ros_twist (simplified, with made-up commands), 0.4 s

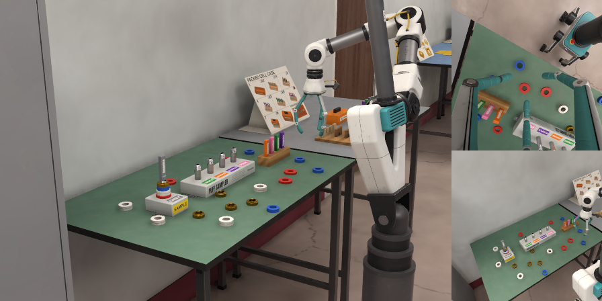R 445 -288 177, -1 0 -100, -4 100 0, 78, tips 0 -44 200, 40 23 200, -40 23 200. Base. Camera -680 1742 795, 58 -76 -29, -80 -60 -2

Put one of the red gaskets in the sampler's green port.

twist: {linear: {x: 0.054, y: 0.027, z: -0.094}, angular: {x: 0.02, y: -0.01, z: 0.05}}
gripper: {position: 0.066}
thumb: {thumb_x: 0.000, thumb_y: 0.000, thumb_z: 0.000}
index: {index_x: -0.001, index_y: 0.000, index_z: 0.000}
middle: {middle_x: 0.001, middle_y: 0.000, middle_z: 0.000}
cmd_vel: {linear: {x: 0.000, y: 0.000}, angular: {z: 0.000}}
